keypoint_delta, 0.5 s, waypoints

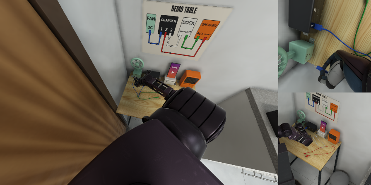R -44 634 492, -74 22 63, 22 97 -9, 1, tips 16 27 91, 16 42 93, 6 38 52, -8 37 47, -19 35 43. Base. Head -42 60. Camera 1560, 0 87 50, 100 0 0

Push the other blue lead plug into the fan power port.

R497538527518517515519507515t503524484i506478479m500500500r500499500l500500500 B500500500 E501500
